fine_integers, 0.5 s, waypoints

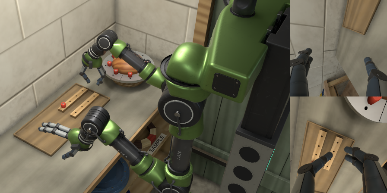R 653 -116 118, -1 -1 -100, -89 -46 1, 29, tips 0 -24 145, 12 22 147, -12 22 147. L 510 306 180, 87 18 -46, -45 -9 -89, 126, tips 0 75 145, 12 -74 147, -12 -74 147. Base. Camera -177 935 1180, 35 -67 -65, -86 -50 4
65265,-11617,11817,26717,-16348,-41,2889,0,-2358,14547,1151,2249,14655,-1152,2234,14663,50987,30633,17957,-16715,13660,-8274,12610,0,7517,14544,1151,-7405,14655,-1152,-7406,14655,0,0,0

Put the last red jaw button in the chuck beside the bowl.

72907,1499,7928,27452,-15280,2,2919,0,-2393,14544,1151,2197,14647,-1152,2242,14658,51001,30693,17930,-16704,13666,-8274,12610,0,7519,14542,1151,-7410,14652,-1151,-7410,14652,4,0,2
